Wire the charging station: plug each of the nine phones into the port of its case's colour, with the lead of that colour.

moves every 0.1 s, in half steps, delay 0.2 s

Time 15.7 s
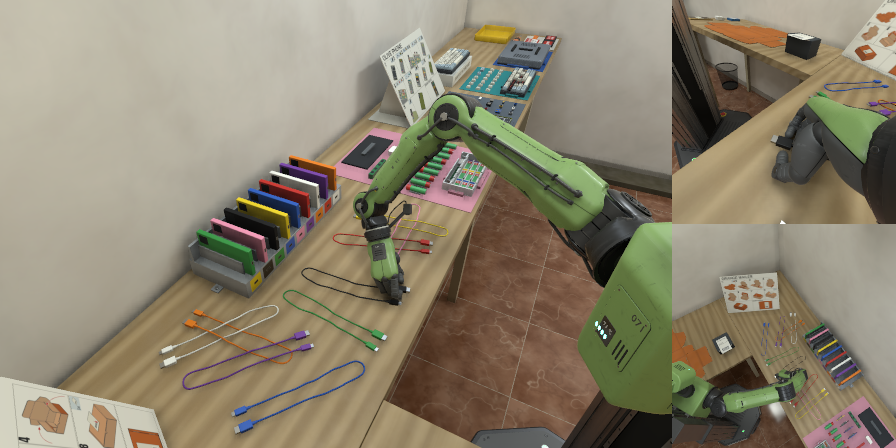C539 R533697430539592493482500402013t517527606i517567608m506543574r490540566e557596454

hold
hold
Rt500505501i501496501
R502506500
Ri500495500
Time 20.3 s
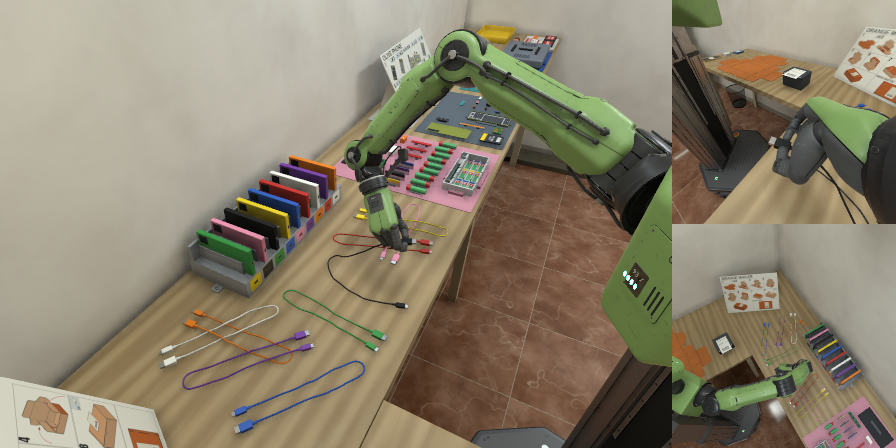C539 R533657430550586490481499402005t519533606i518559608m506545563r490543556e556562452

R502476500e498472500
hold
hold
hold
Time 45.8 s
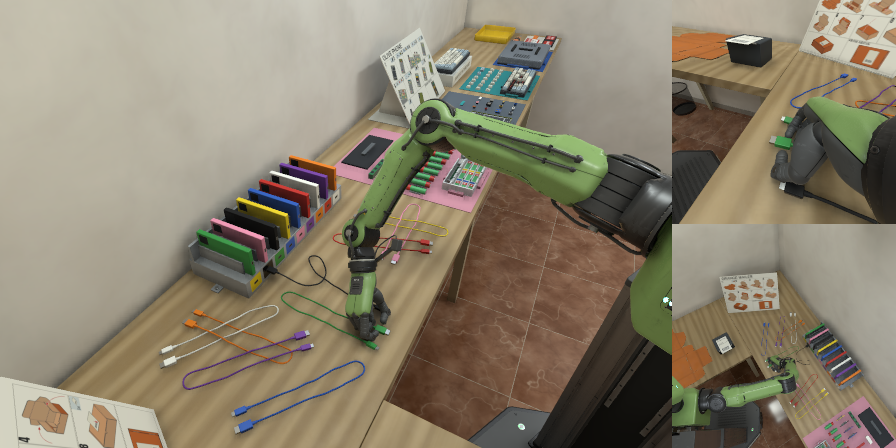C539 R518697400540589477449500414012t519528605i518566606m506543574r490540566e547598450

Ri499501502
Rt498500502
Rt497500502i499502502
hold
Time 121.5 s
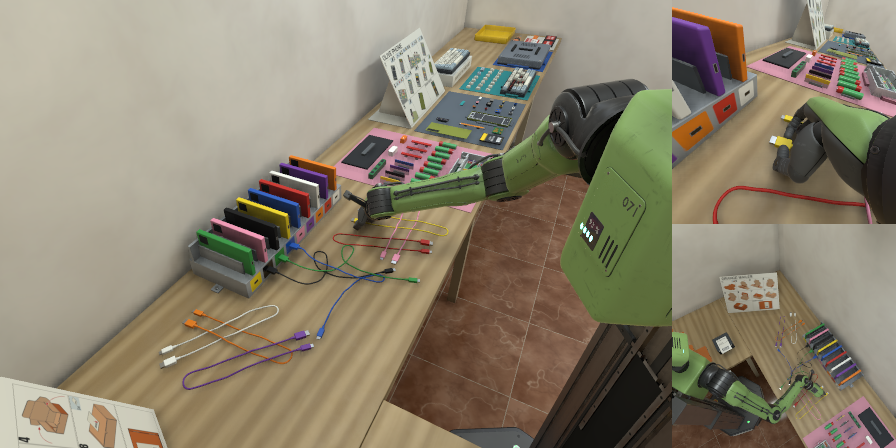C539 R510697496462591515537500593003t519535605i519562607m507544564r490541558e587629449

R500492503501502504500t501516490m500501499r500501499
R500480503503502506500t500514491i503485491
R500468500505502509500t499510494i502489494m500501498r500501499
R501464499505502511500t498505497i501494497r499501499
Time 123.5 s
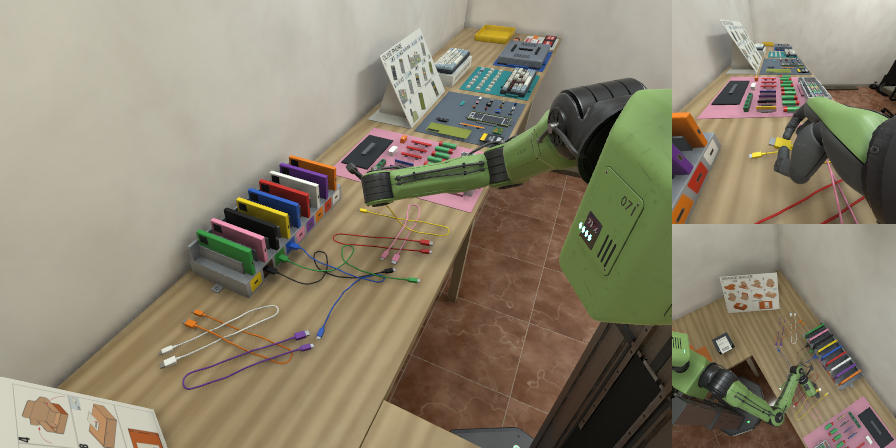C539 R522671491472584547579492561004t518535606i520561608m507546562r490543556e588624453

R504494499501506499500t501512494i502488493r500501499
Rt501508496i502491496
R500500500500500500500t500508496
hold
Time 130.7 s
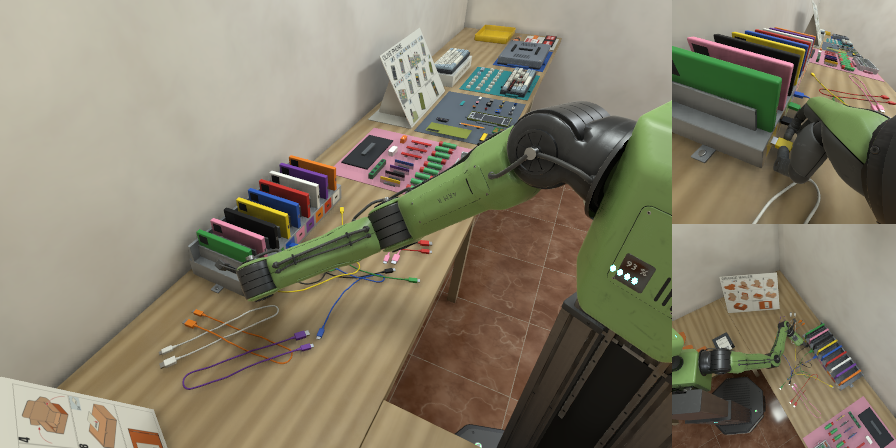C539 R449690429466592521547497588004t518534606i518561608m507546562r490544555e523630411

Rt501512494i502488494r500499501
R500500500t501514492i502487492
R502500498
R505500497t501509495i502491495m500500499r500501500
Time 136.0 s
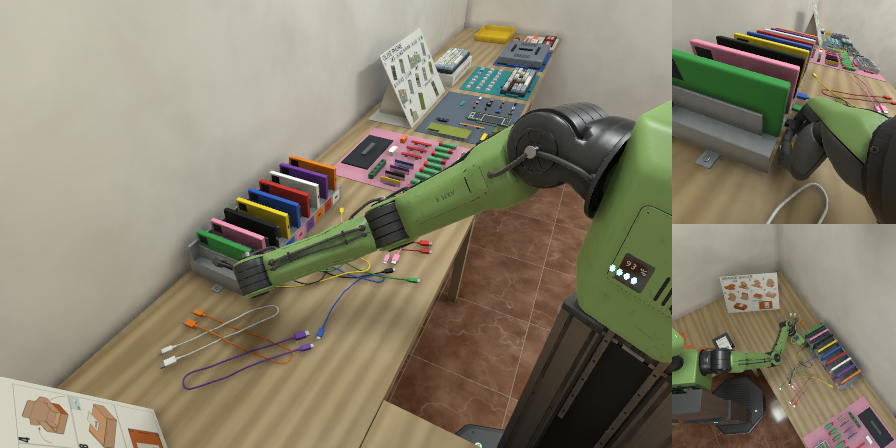C539 R447690431465591521548498588000t517540606i519554607m507544566r490541559e522629410

R516494491503500504500t500496500i499504500m500500502r500500502
R531490484506500509500t500490500i499510500m500500501
R547488479506500511500t500488500i498512500
R553488477506500509500t500490500i499509500
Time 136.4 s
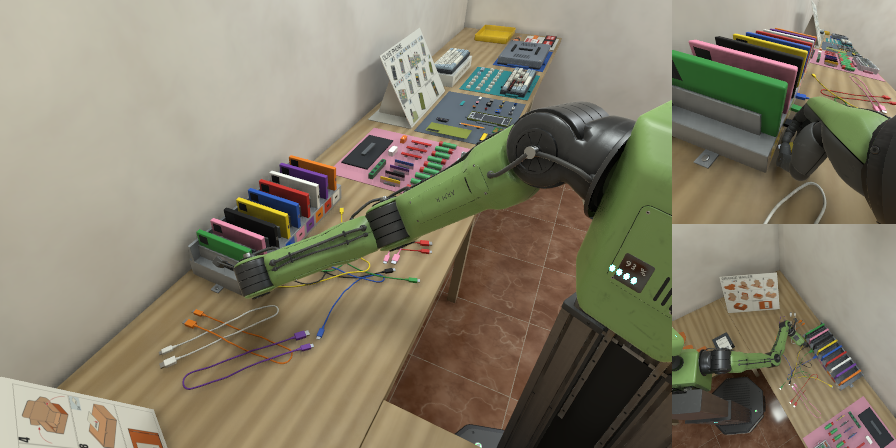C539 R449690430464591522548497588000t517539606i519555608m506543573r490540566e525630413

R549490480504500507500
R538492484t500498500
R520496490500500502500
hold
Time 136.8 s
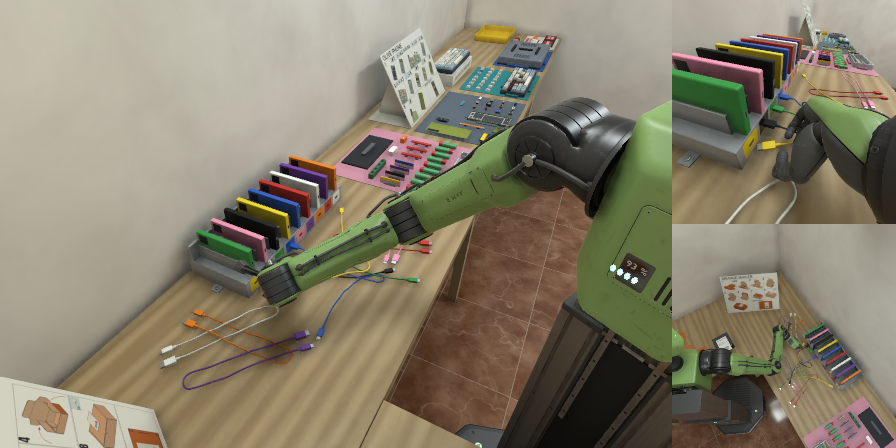C539 R459687426458587525548498588012t517527606i518566608m506543574r490540566e533631419

hold
hold
R500500500
hold
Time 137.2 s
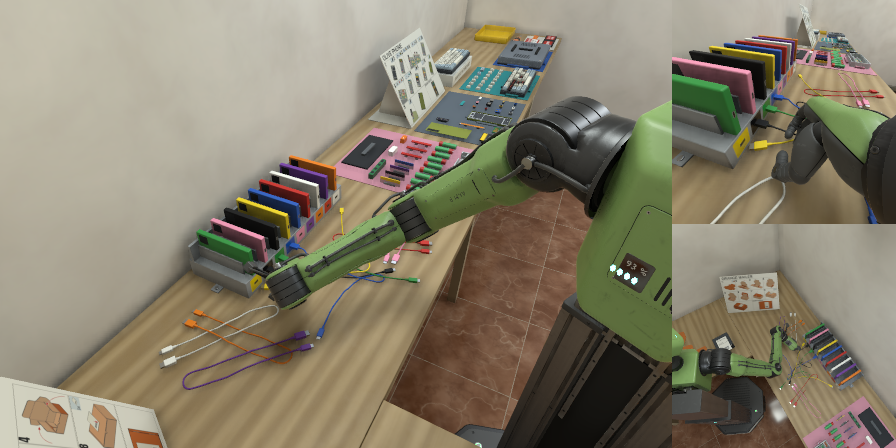C539 R461687425458587525548498588012t517527606i518566608m506543574r490540566e534631419

hold
R486504503498506498500
R471510506497512496500
R460514506495516495500
R460516506493516495500
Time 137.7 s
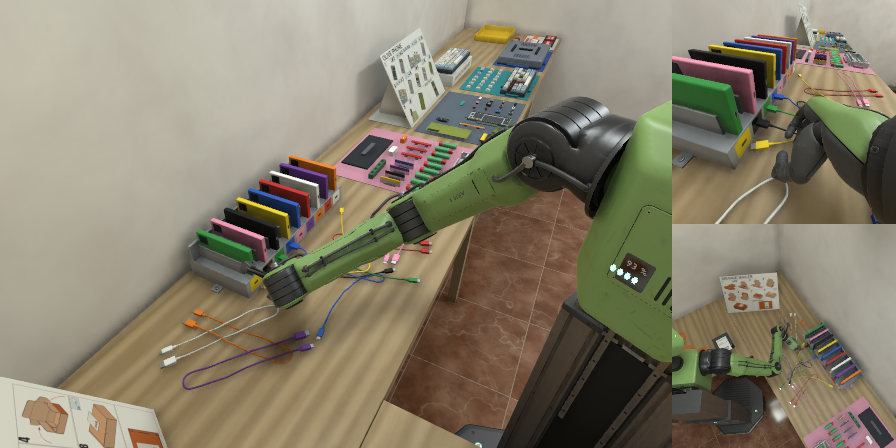C539 R458688426460588526551498586012t517527606i518566608m506543574r490540566e531631416

R467516507493514495500
R475516509495510495500
R484516509495506495500
R488516511495504495500
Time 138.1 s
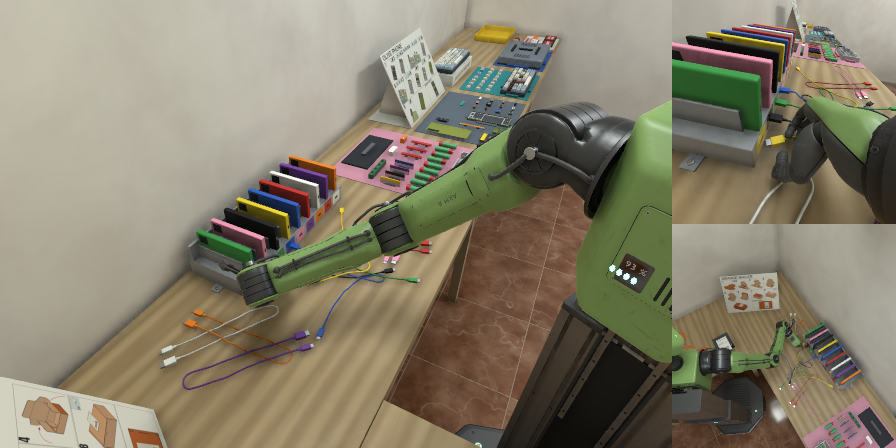C539 R451691428466590525559500580012t517527606i518566608m506543574r490540566e522631408

R493514505497502496500
R498510502497500496500
R502508500
R502506500498500498500
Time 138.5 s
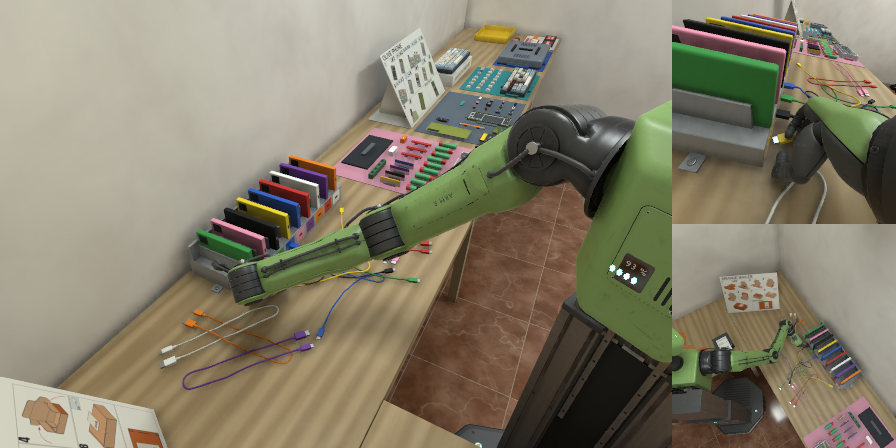C539 R450695429469592524561500579012t517527606i518566608m506543574r490540566e519630405

R500506500
hold
Ri499501501
hold
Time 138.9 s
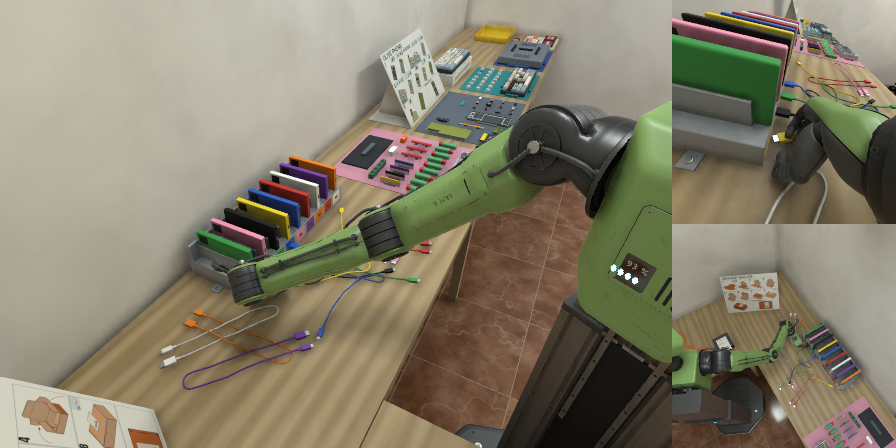C539 R450695429470593523561500579012t517527606i517566607m506543574r490540566e518629404

hold
R507504493500498500500
R512504487
R520504480500496502500
R524504475500494502500i499502502
R531504473500490502500
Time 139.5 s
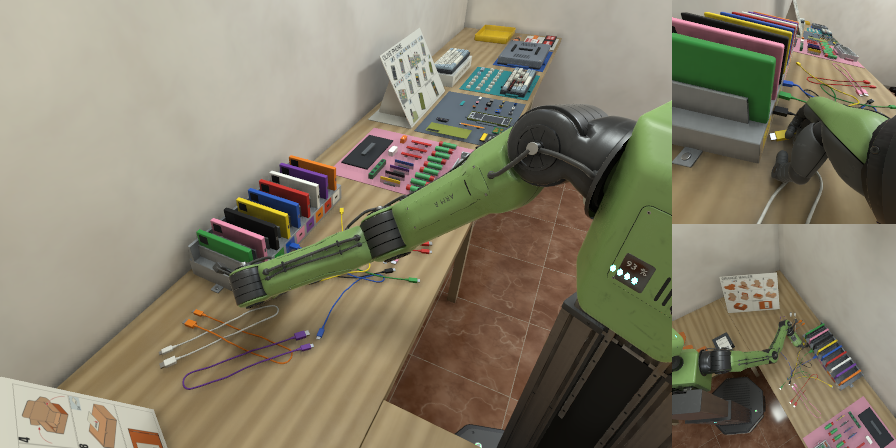C539 R451695427469592523560500580012t517527606i517566607m506543574r490540566e521631405

R533502473500486502500i500501500
R538500474500484500500i500499499
R538500474500484500500
R538500476500484498500
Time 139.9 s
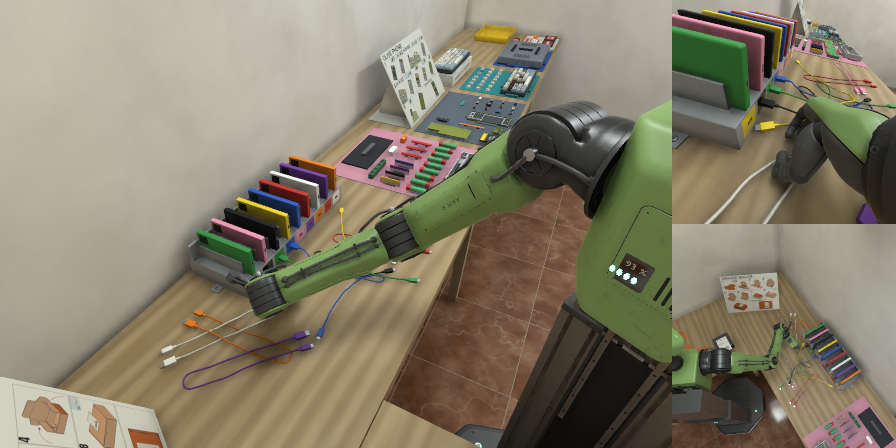C539 R458696421466592521552500585013t517527606i517568608m506543574r490540566e529634410

R536500477500484498500
R533500479498484498500
R529502482497486496500
R524500485499490496500
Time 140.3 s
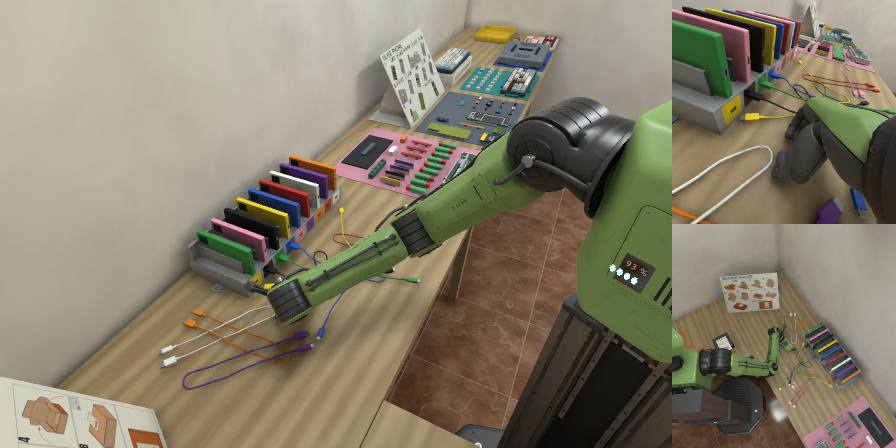C539 R466696416465592516542500591013t517527606i517567608m506543574r490540566e537635414

R518498488500492498500
R511496494
R504492497
R500484500503500504500
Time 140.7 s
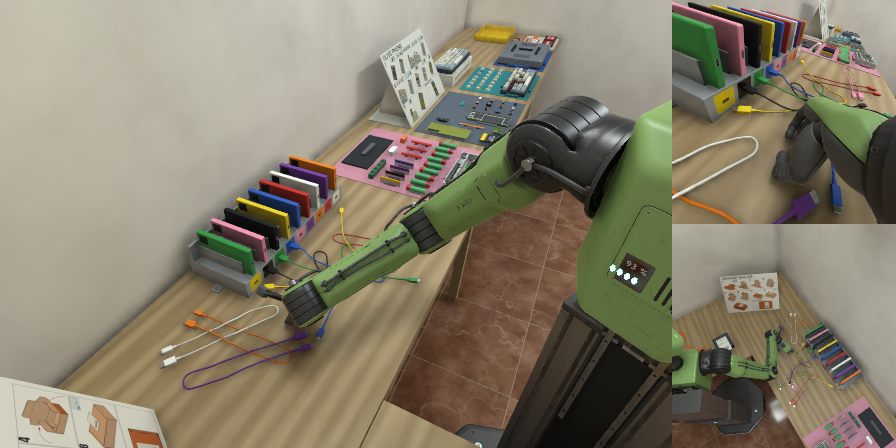C539 R470695414466593513536500593013t517527606i517567608m506543574r490540566e541636416

R502476500503500505500
R515470501504500507500
R527468501504500507500
R521478502
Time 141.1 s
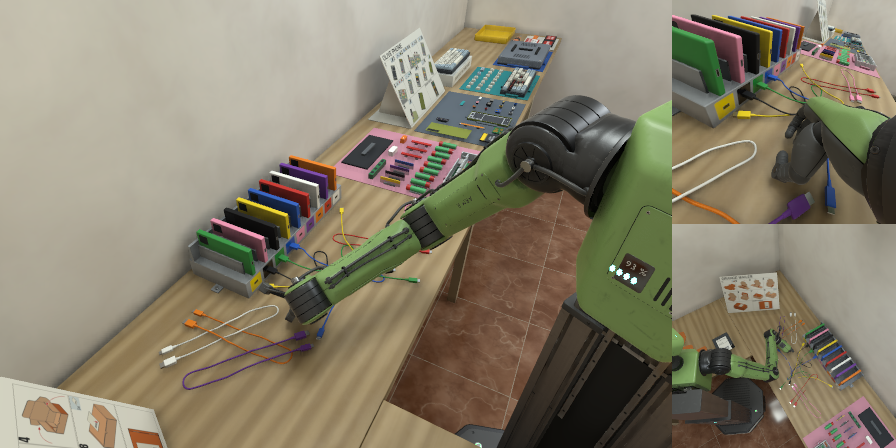C539 R471690414462591515536500593013t517527606i517567608m506543574r490540566e541634419

R508490500502500502500
hold
hold
hold
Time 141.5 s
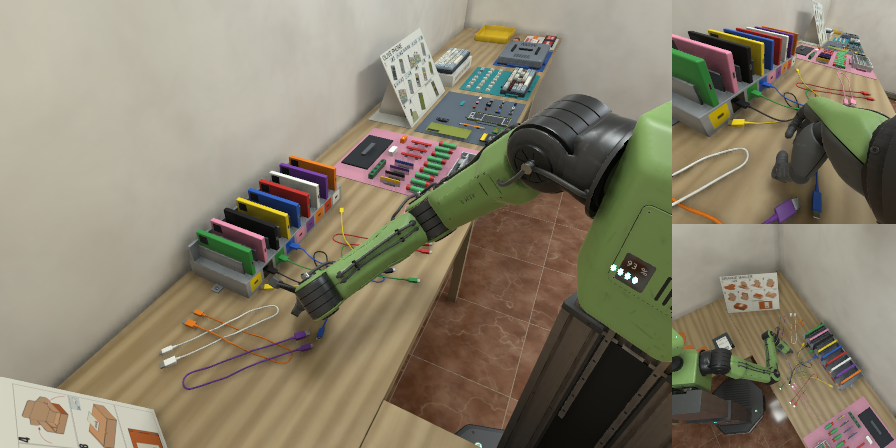C539 R473688414460590516536499593013t517527606i517567608m506543574r490540566e543633422

hold
hold
R500496500
R500488500e500488500
R500480500e500478500
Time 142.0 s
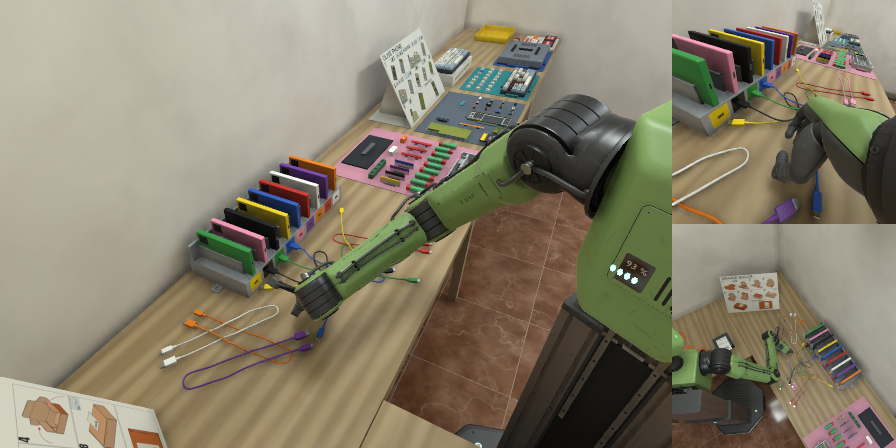C539 R473688414461590516536499593013t517527606i517567608m506543574r490540566e543633422

R500482500e502480500
hold
hold
hold
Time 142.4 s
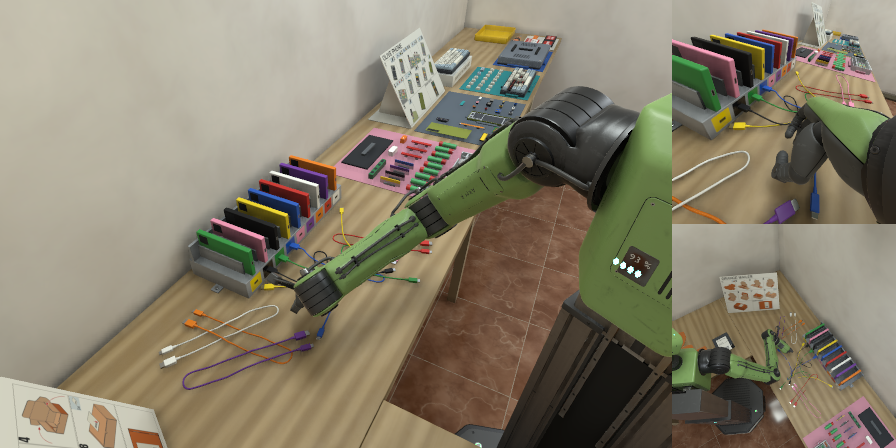C539 R473684414460590516536499593013t517527606i517567608m506543574r490540566e543630422

hold
hold
B500500498
B500500492
B500500487
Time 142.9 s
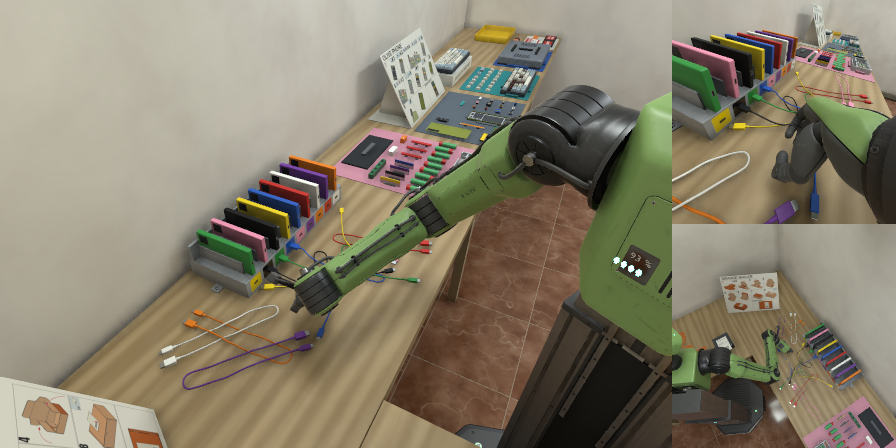C539 R473685415461590516536499593013t517527606i517567608m506543574r490540566e543630422

B500500489
hold
hold
hold
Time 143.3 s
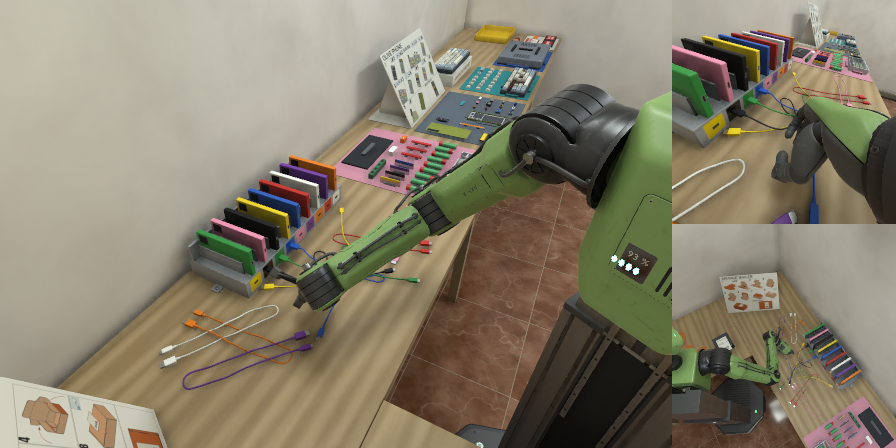C539 R475685418461590517539499592013t517527606i517567608m506543574r490540566e545630423

R509492510503490503500t500505500i501495500
R522484526506480509500
R538478543508468510500i500495500
R551480554510460506500i500497500
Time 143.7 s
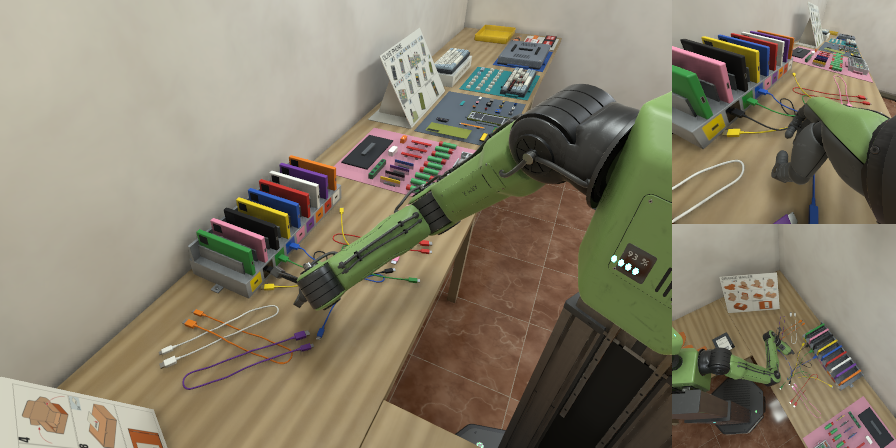C539 R476684419459590517534498594009t517529606i518565608m506543574r490540566e548627428

R557494561510452500500t500501500
R557508563506450492500t500499500
R554524559501456485500t501501499i501496498m500500499r500500499
R548534551496462482500t500501500i500500499m500500501r500500501
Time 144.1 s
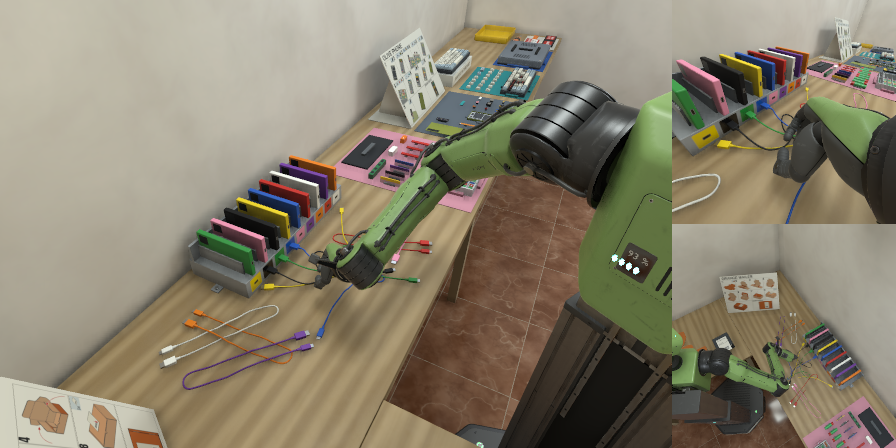C539 R487681432453588507501493600005t517532606i518561608m506543574r490540566e553605448

R540534540492472483500m500500501
R528528526491482488500m500500501r500500501
R517518513494492493500
hold
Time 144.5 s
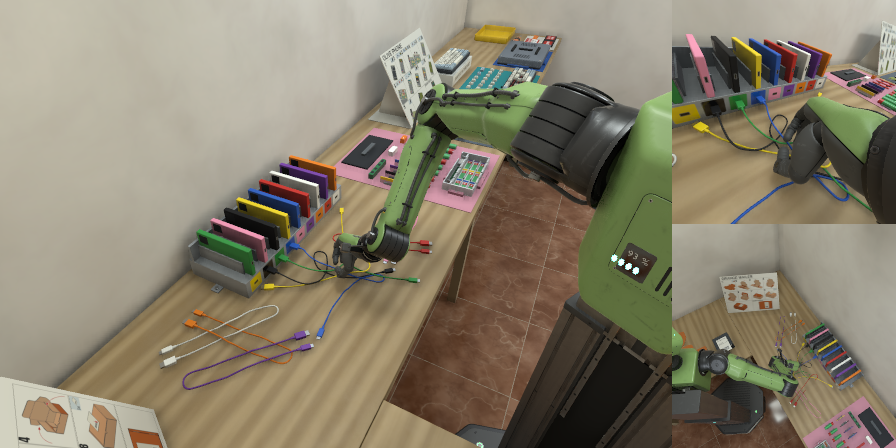C539 R495687440462592495480497598004t517533606i518561607m506543575r490540566e549589454

hold
hold
R500500500
hold
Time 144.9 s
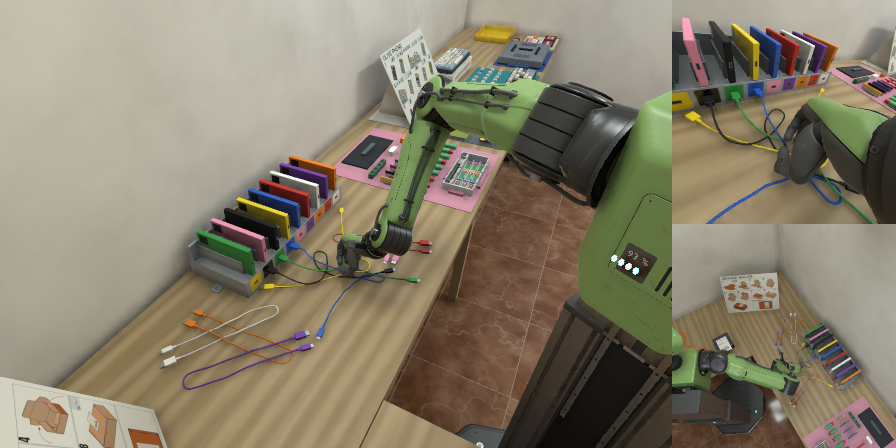C539 R496689440464593492478499598004t517533606i518561607m506543575r490540567e549588454

hold
R487508497
R474516494
R469522491
R469524489
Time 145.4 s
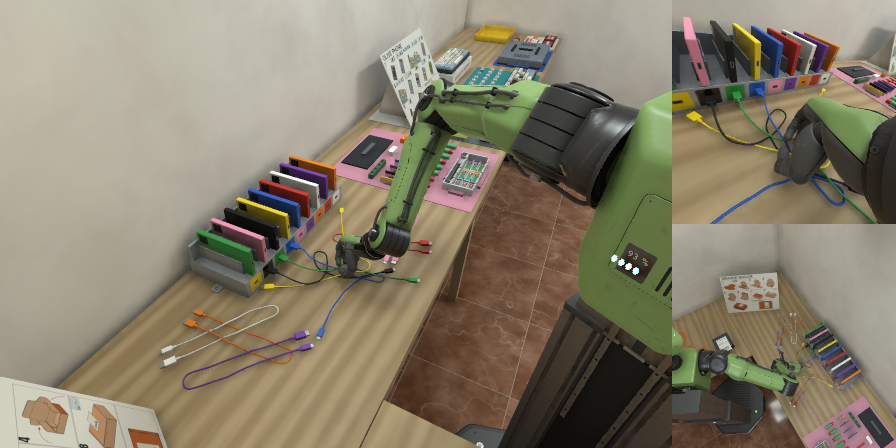C539 R494690440463593493478499598004t517533606i518561607m506543575r490540567e552593453

R475524489500500498500
R484522493
R491516498502500498500
R498512498502500498500
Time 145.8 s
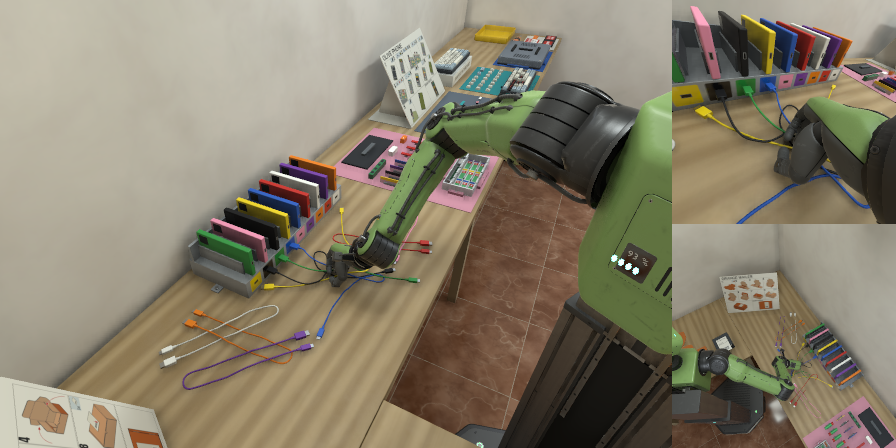C539 R489695438464593492478500598004t517533606i518561607m506543575r490540567e556603449

R500508498i500500501
R500508500
hold
hold
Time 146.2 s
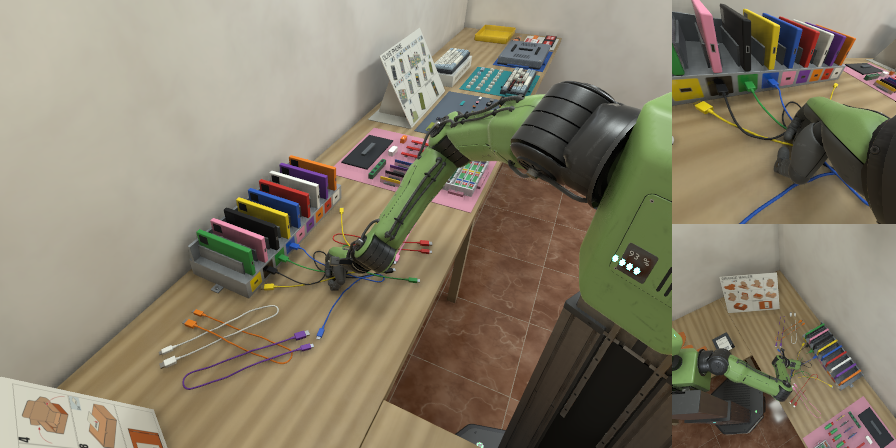C539 R489697438466594493478499598004t517533606i518561607m506543575r490540567e557605448

hold
Rt500505500i500496501
hold
Ri500495500
R500506498i500500499
Rt500501500
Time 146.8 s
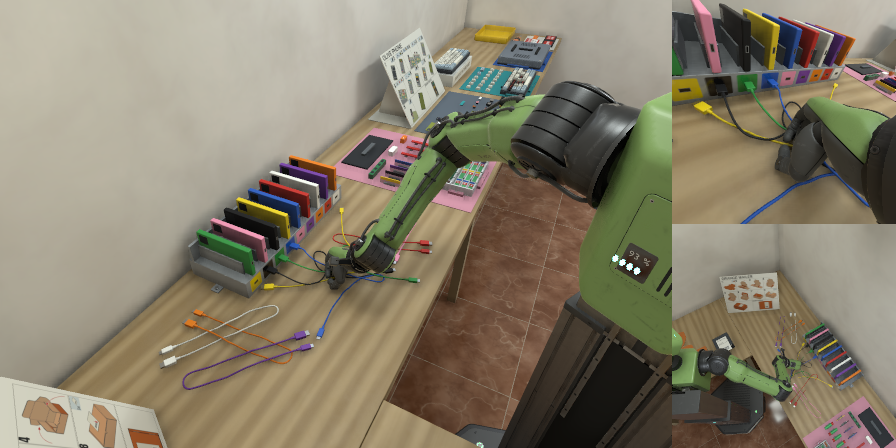C539 R489697438466594494478499598000t517538606i518559607m506543575r490540567e557605448

Rt500501500
Rt500502500
Rt500503500i500501501
Rt500504500
hold
Rt500503500
Rt500503500
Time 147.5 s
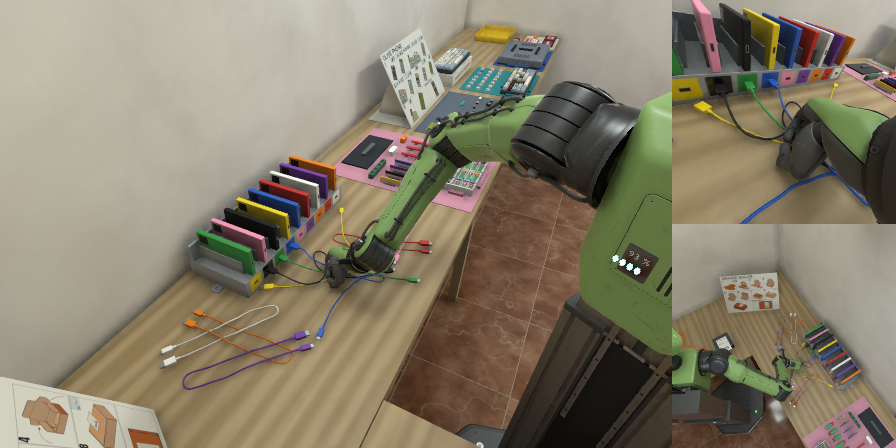C539 R489697438465594493478499598000t517542606i518560607m506543575r490540567e557605448

Rt500504500
Rt500500499i500499500
Rt500502498i500496499m500500498r500500498
Rt501506496i501493497m500500497r500500497
Rt502508495i502491496m500500497r500500497
Rm500500497r500500497
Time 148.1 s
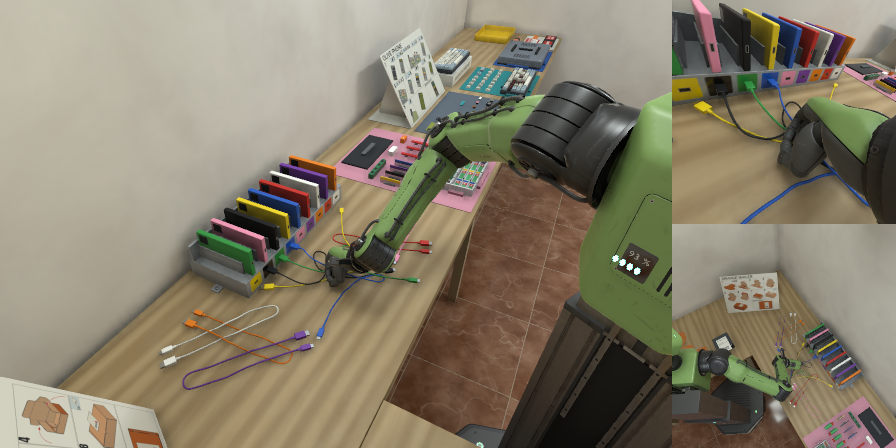C539 R489697438465594494478499598000t518545606i518559607m506543573r490540565e557605448

Rm500500497r500500497
Rm500500497r500500497
Rm500500497r500500497
Rm500500497r500501497
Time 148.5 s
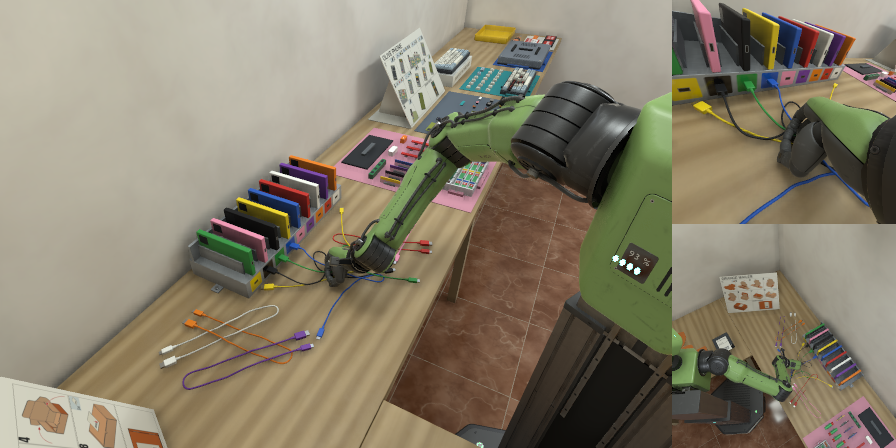C539 R489697438466594494478499598000t518546606i519558607m506543569r490540561e557605448

R500502498m500500497r500501497
R500498498m500500497
R498496498m500500497r500501498
R500492498t501508495m500501498
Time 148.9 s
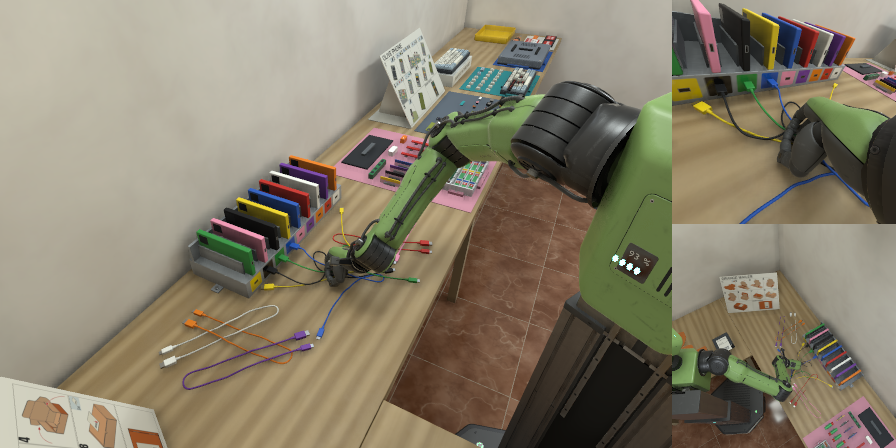C539 R489697438465594493478499598000t518545606i519558607m506543565r490541557e557605448

R500492498r500501499
R500494500500500500500m500501499r500502499
R500498500500500500500
hold
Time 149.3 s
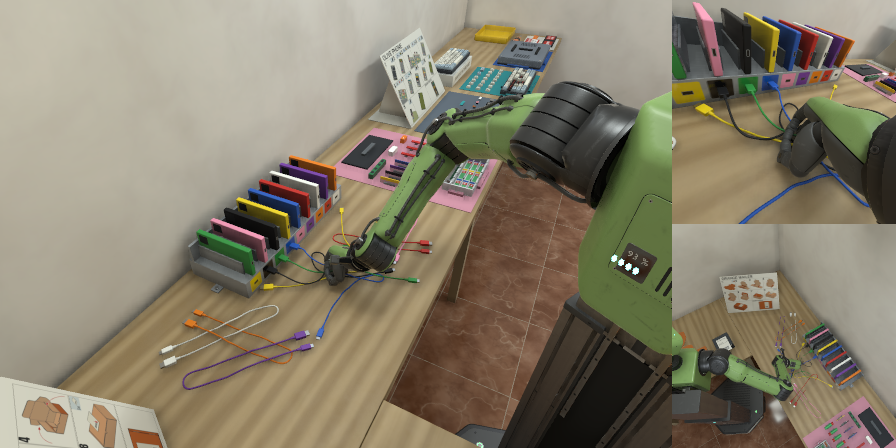C539 R488695438465593493478499598000t518545606i519558607m506544563r490543556e556603449

Ri501491496
R500498500500496498500t501506495i501492496m500500501r500499501
R500496502501488496500t500499498i500496498m500499505r500498504
R500496502503480493500t499491500i499501500m500498508r500497507
R502496500502478491500t499489501i499503501m500500506r500499505
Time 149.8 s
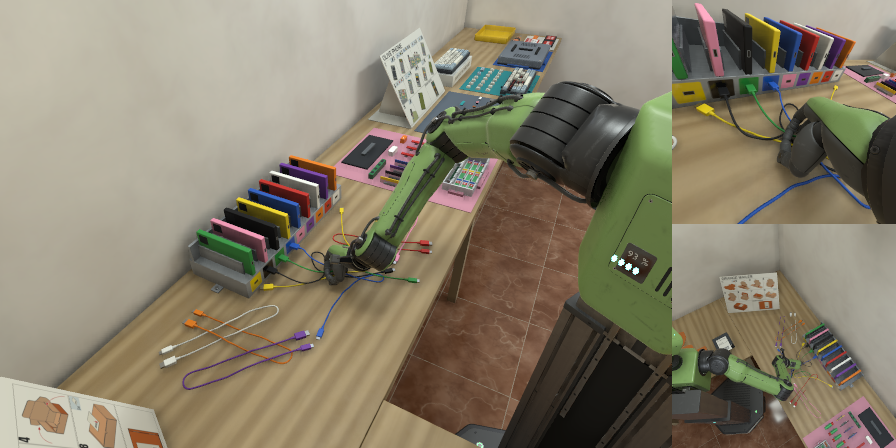C539 R489695438466594492474498597000t518544606i519557607m506544564r490542557e555602450

R504496499504476491500t499490501i499504501m500500503r500499506
R505498503506470488500m500500502r500499505
R505502503505466487500t500498500m500500502
R502504502505466487500m500500502
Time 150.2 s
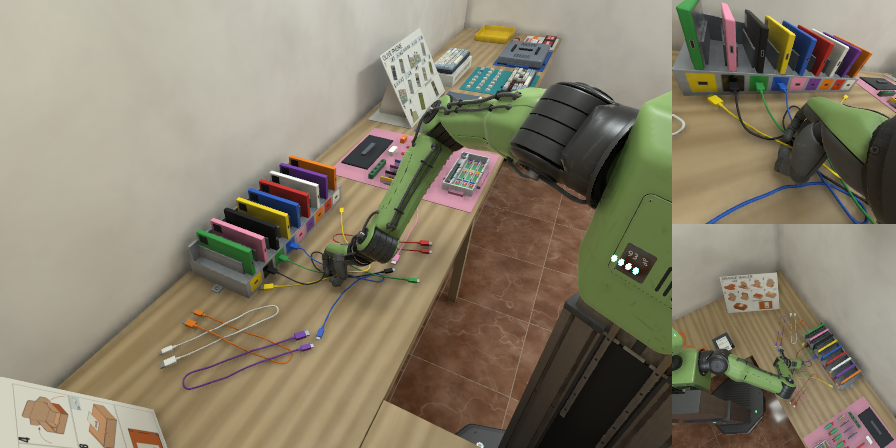C539 R489694438474596490457498590004t517533606i518561608m506543571r490540565e552596452

R502506502504474489500m500500502
R502506500m500500502
R500508500
R500510498500502500500
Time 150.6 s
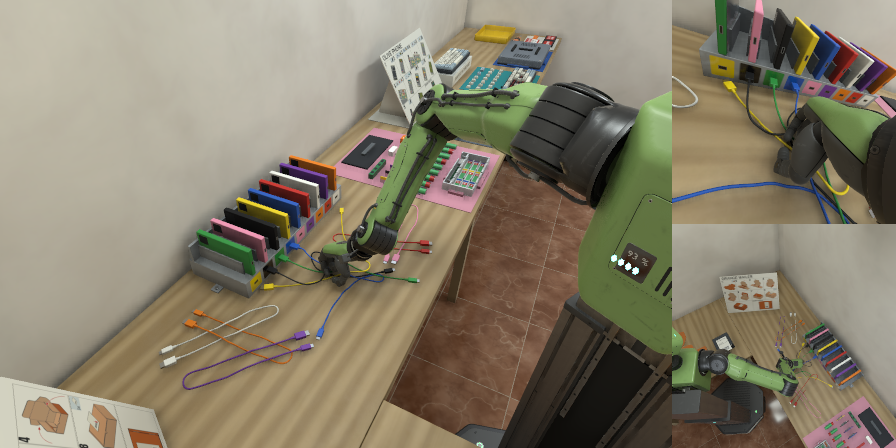C539 R490696438484598488442500581004t517533606i518561608m506543573r490540566e550592453

R500510500
R500510500500502500500
R500510500
hold
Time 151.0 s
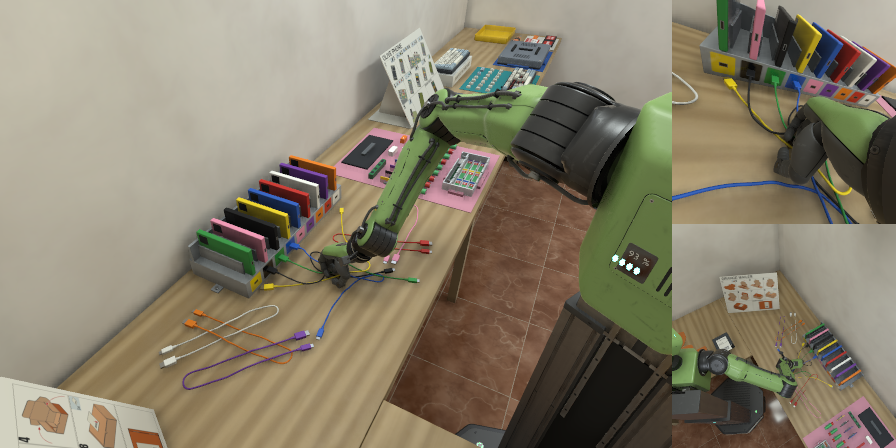C539 R490697439483598489442499582004t517533606i518561607m506543574r490540566e552595452

hold
R503504497
R505502493
R508504490498502498500i500500501
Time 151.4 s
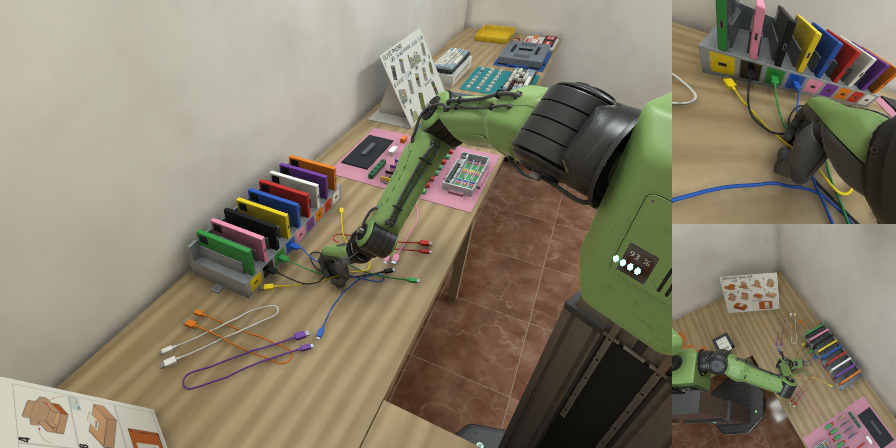C539 R490697438483598489443499582004t517533606i518561607m506543574r490540566e552595452

R509504486
R511504485500504500500
R513504483500504500500i500497500
R513504483498504498500i500496499
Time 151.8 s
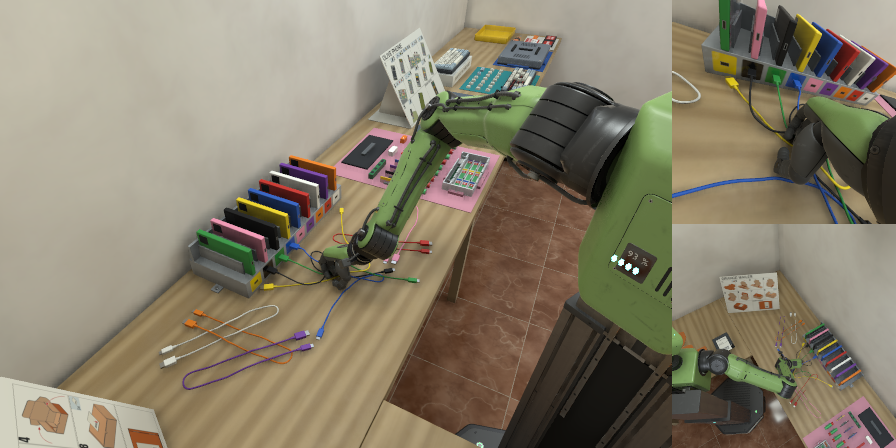C539 R491697436483598489444499583006t517533606i518564609m506543574r490540566e553596452

R511506483498504498500i500495498
R508506490i500495498
R505506495i500496499
R502506498500502500500i500498500
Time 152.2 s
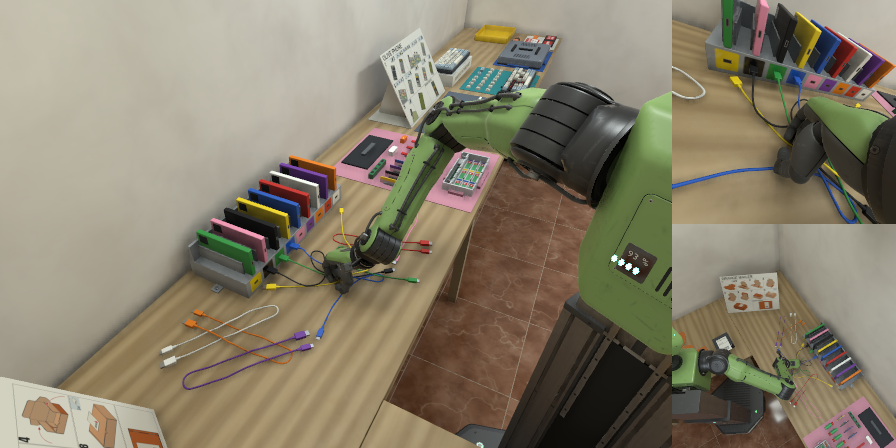C539 R493697434484598489446500584003t517533606i518560607m506543574r490540566e555599451

hold
hold
R500504500t500498502i500500501
Rt500502502i500496501
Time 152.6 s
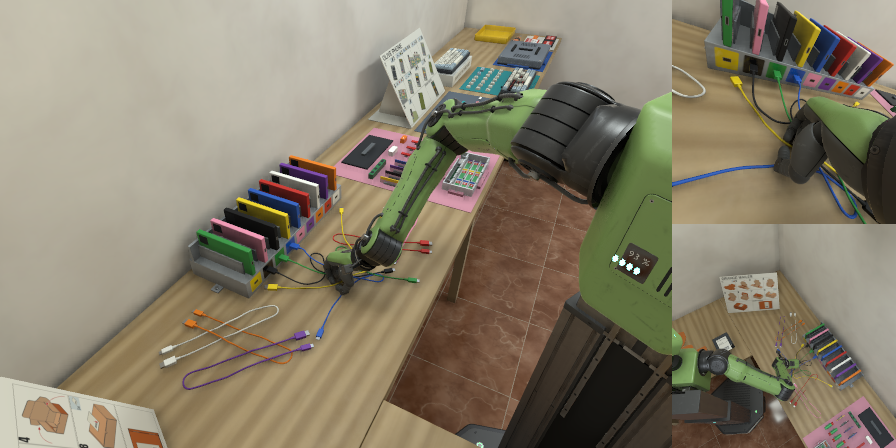C539 R493697434483598490446500584002t518534605i518559607m506543574r490540566e556599451

Rt500503501
Rt500503501i501496501
Rt500503500i501495500
hold
Rt499502501i500496500
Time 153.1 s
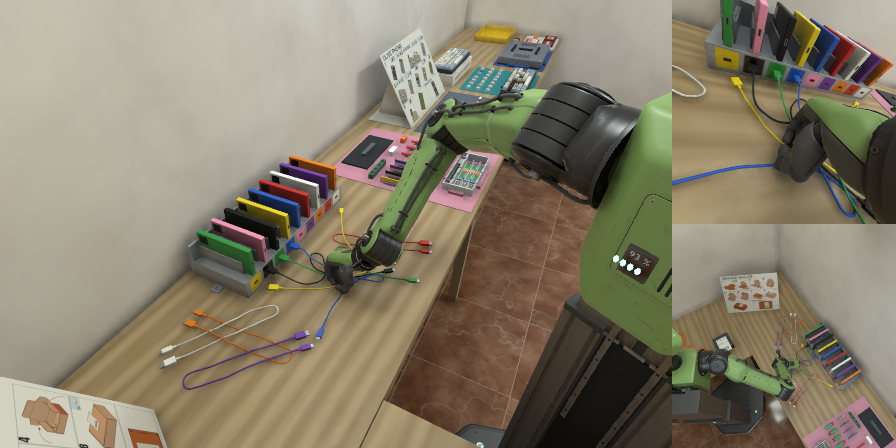C539 R493697433483598490446500584000t518537606i519554607m506543574r490540566e555599451

Ri500496500
Rt499503501
Rt500499500i500499500
Rt500503498i501496498r500501499
R498504502t501507497i502493496m500500497r500500497
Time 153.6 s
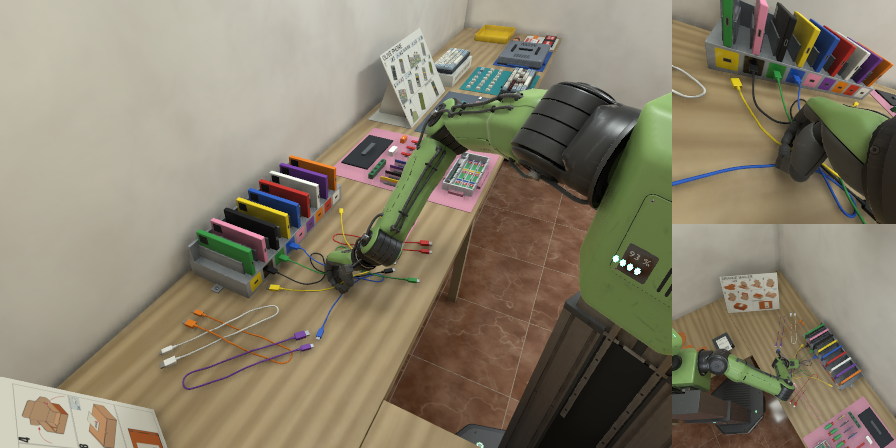C539 R493697433483598490446500584000t518538606i519552608m506543574r490540566e555599451

R500500500t501510496i502491495
R498496500m500500497r500500497
R498492500t500509495m500500497r500500497
R500488500500500502500i502490494m500500497r500500497
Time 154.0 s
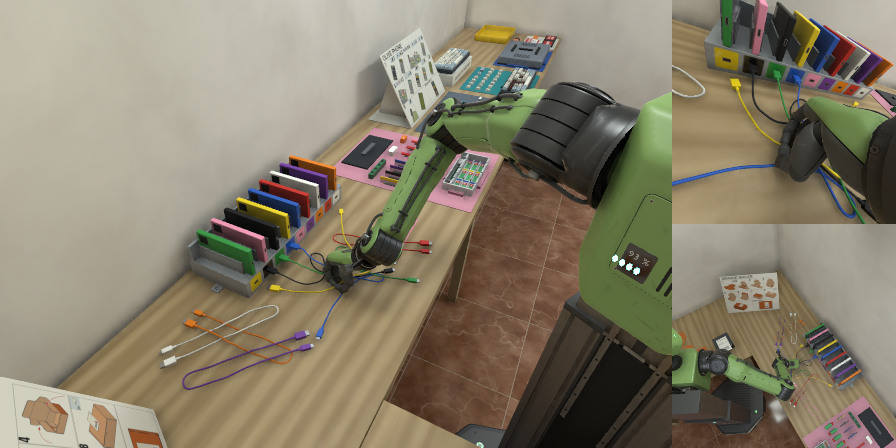C539 R493697434483598490446500584000t518539606i519552608m506543571r490540563e555599451

Rt501507497i502493496m500500497r500500497
Rt500504498i501495497m500500497r500500497
Rm500500497
Rm500500497r500501498
